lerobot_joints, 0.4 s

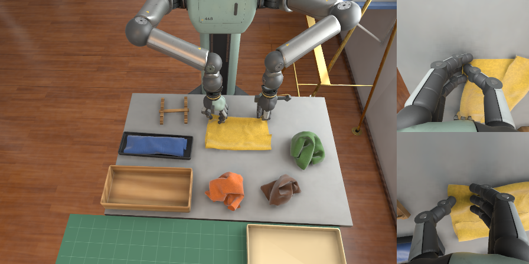R joints 103 15 -109 99 -69 10 90, 501 -15 803, 0 6 -100, 10 99 6, 25, tips 0 -22 145, 23 20 146, 0 21 146, -23 20 146. L joints 111 38 -121 114 -68 7 -17, 488 200 799, 2 1 -100, 100 0 2, 0, tips 0 9 146, 23 8 143, 0 -8 148, -23 3 143. Torso joints 607. Base. Camera 1269 -16 1870, -54 -6 -84, -5 100 -4
{"right_j1.pos": 103.1, "right_j2.pos": 14.7, "right_j3.pos": -108.8, "right_j4.pos": 98.8, "right_j5.pos": -69.1, "right_j6.pos": 10.3, "right_j7.pos": 89.6, "right_grip.pos": 20, "right_thumb_x.pos": 0.0, "right_thumb_y.pos": -22.0, "right_thumb_z.pos": 145.2, "right_index_x.pos": 23.0, "right_index_y.pos": 20.3, "right_index_z.pos": 146.2, "right_middle_x.pos": 0.0, "right_middle_y.pos": 20.7, "right_middle_z.pos": 146.5, "right_ring_x.pos": -23.0, "right_ring_y.pos": 20.3, "right_ring_z.pos": 146.0, "left_j1.pos": 111.2, "left_j2.pos": 37.9, "left_j3.pos": -120.7, "left_j4.pos": 113.7, "left_j5.pos": -67.8, "left_j6.pos": 6.8, "left_j7.pos": -17.1, "left_grip.pos": 0, "left_thumb_x.pos": 0.0, "left_thumb_y.pos": 9.0, "left_thumb_z.pos": 145.7, "left_index_x.pos": 23.0, "left_index_y.pos": 7.7, "left_index_z.pos": 142.9, "left_middle_x.pos": 0.0, "left_middle_y.pos": -8.0, "left_middle_z.pos": 148.0, "left_ring_x.pos": -23.0, "left_ring_y.pos": 3.0, "left_ring_z.pos": 143.0, "t1.pos": 607.0, "forward.pos": 0.0, "left.pos": 0.0, "turn_left.pos": 0.0}

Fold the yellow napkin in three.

{"right_j1.pos": 101.8, "right_j2.pos": 14.8, "right_j3.pos": -107.7, "right_j4.pos": 99.9, "right_j5.pos": -70.0, "right_j6.pos": 8.4, "right_j7.pos": 97.8, "right_grip.pos": 20, "right_thumb_x.pos": 0.0, "right_thumb_y.pos": -21.7, "right_thumb_z.pos": 145.6, "right_index_x.pos": 23.0, "right_index_y.pos": 20.2, "right_index_z.pos": 146.2, "right_middle_x.pos": 0.0, "right_middle_y.pos": 20.6, "right_middle_z.pos": 146.5, "right_ring_x.pos": -23.0, "right_ring_y.pos": 20.3, "right_ring_z.pos": 147.0, "left_j1.pos": 110.9, "left_j2.pos": 37.9, "left_j3.pos": -120.8, "left_j4.pos": 113.6, "left_j5.pos": -67.6, "left_j6.pos": 6.6, "left_j7.pos": -17.1, "left_grip.pos": 0, "left_thumb_x.pos": 0.0, "left_thumb_y.pos": -8.5, "left_thumb_z.pos": 137.2, "left_index_x.pos": 23.0, "left_index_y.pos": 7.2, "left_index_z.pos": 143.3, "left_middle_x.pos": 0.0, "left_middle_y.pos": 6.1, "left_middle_z.pos": 142.8, "left_ring_x.pos": -23.0, "left_ring_y.pos": 3.9, "left_ring_z.pos": 143.1, "t1.pos": 606.9, "forward.pos": 0.0, "left.pos": 0.0, "turn_left.pos": 0.0}
